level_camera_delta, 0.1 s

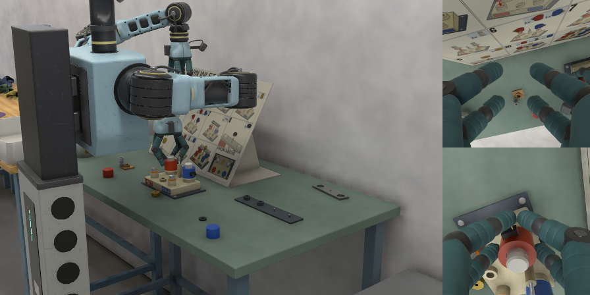R -159 516 1728, 0 100 0, 95 0 31, 0, tips 19 -7 131, 19 9 130, -19 25 131, -19 -23 131. L -133 321 1922, 0 100 0, 35 0 -94, 24, tips 19 20 131, 19 -20 131, -19 -19 131, -19 19 131. Base. Camera 1354, 0 27 96, 100 1 0

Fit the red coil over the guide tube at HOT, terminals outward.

R500500500500500500543t500475500i500523501m500506500r500493500 L500500500500500500501t500500501i500500500m500500500r500500500
